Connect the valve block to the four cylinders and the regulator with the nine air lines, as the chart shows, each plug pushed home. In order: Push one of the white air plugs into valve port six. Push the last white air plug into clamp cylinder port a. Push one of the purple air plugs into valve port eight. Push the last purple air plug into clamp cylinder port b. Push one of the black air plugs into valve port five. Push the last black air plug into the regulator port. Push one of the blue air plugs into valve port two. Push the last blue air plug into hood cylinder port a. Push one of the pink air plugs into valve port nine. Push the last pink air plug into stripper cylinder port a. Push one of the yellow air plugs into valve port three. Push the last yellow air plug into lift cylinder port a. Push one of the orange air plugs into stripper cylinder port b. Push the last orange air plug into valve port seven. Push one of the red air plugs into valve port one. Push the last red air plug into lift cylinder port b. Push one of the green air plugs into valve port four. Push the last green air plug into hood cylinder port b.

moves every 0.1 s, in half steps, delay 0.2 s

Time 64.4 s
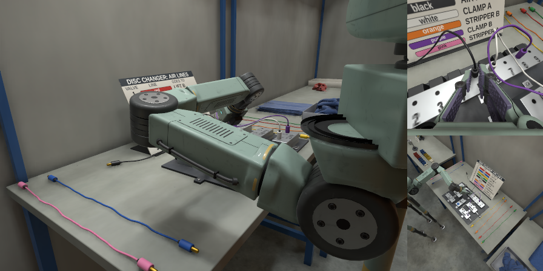C518 R513570486467569565588498547014e475532378

R498522502476500489500
R497520503471500484500
R498518502473500484500
R498522502482500490500
R498526502491500496500
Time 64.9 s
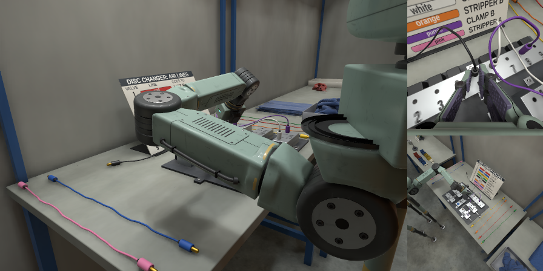C518 R513571486473580553588498547015e477532381

hold
hold
hold
hold
R498514500
R498506500
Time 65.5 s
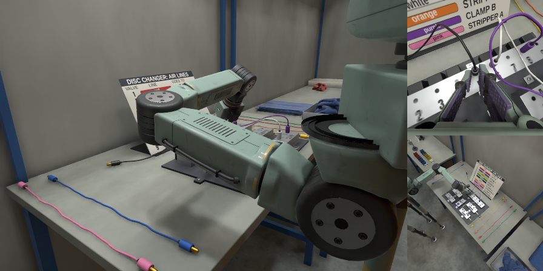C518 R513571486474582552588498547014e477532381

R498504500
R500502500496500499510
R500502500498500500509
hold
hold
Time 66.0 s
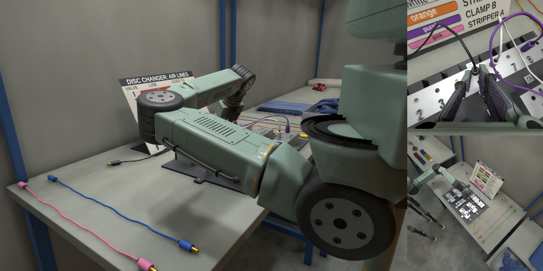C518 R513572486475583550588499547023e478532382

R500496498
R504480489
R510458480500502500500
R516432473497510497500
R516418471493522496500
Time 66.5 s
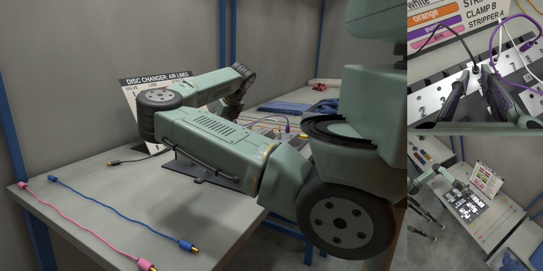C518 R514566483475583550589499546024e477530380

R511410476487540495500
R509412486482556496500
R505422495478560495500
R502434498480556498500
R502448500484548501500
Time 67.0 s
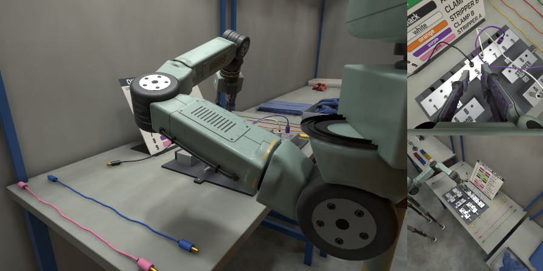C518 R517544479498590543600499507024e478523378

R502458500487540501500
R502470498492528500500
R500480498494518501500
hold
R500498502
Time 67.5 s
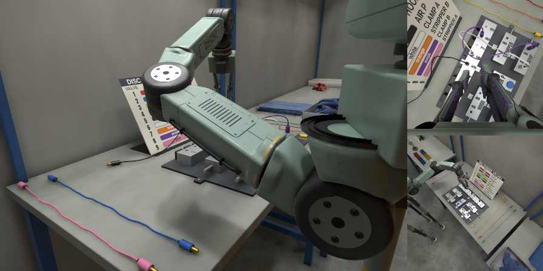C518 R517535479508594534598499479024e483519382

hold
R500500500
B500500499
B503505493
B509514482
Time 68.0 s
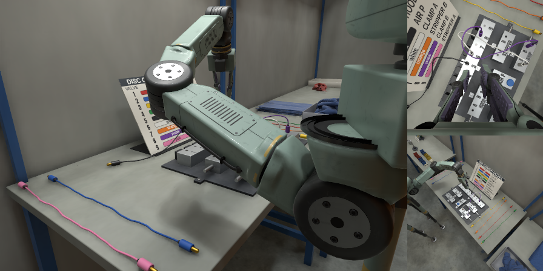C518 R517535479508594534598499479024e483519383

B516524469
B521530460
B523533456
B523533456
B519529463
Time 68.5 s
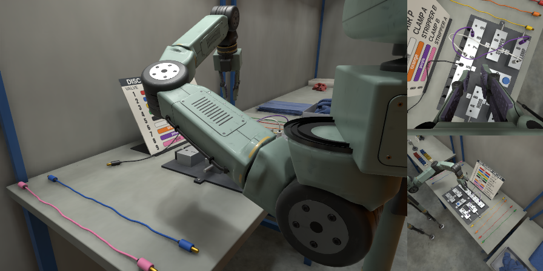C518 R525535478512594533595499469024e481519386

B514522472
B508511485
hold
hold
hold
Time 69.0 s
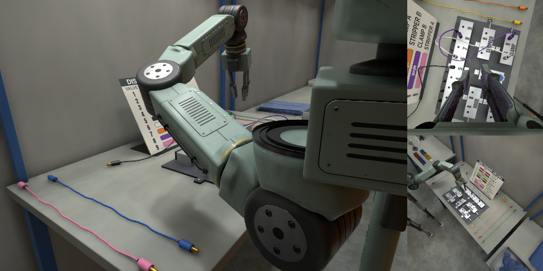C518 R531535476514594532592499461024e479519388

hold
hold
hold
R496500499
R474500497493506503500
R446500495487512505500
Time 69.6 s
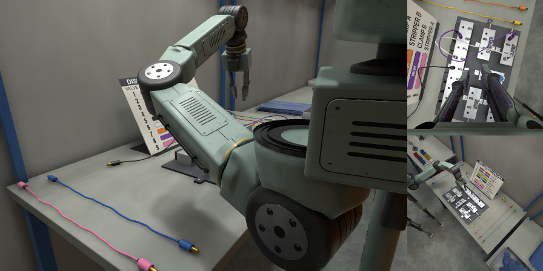C518 R530535476514594532592499461024e479519388

R416502490481518510500
R393506485477522512500
R378510478477524513500
R368516474477526513500
R369518472479524514500
